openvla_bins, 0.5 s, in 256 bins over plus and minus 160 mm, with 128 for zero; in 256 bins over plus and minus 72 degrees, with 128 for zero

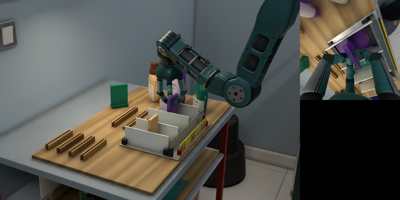R 72 1 1451, 6 89 45, 2 45 -89, 4, tips 0 -6 149, 17 10 152, -5 3 151. Base. Camera 1519, 0 -92 -38

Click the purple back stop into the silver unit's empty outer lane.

128 141 133 128 128 128 51 128 128 128 128 129 129 128 128 128 128 128 128
